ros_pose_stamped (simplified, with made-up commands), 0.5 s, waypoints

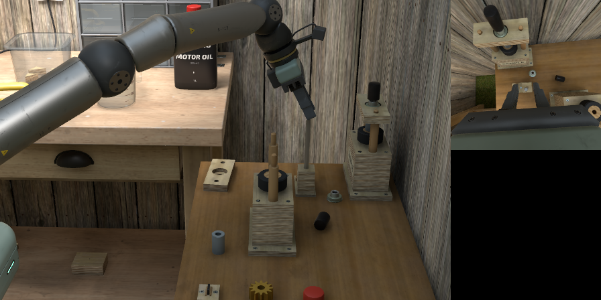R 700 436 197, 44 -1 -90, -2 -100 0, 31. Camera 578 -954 748, -4 91 -42, 100 4 -1
pose: {position: {x: 0.6997, y: 0.4360, z: 0.1974}, orientation: {x: 0.974, y: -0.008, z: 0.227, w: 0.003}}
gripper: {position: 0.0307}

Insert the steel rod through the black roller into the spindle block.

pose: {position: {x: 0.7006, y: 0.4357, z: 0.1692}, orientation: {x: 0.974, y: -0.008, z: 0.227, w: 0.003}}
gripper: {position: 0.0207}
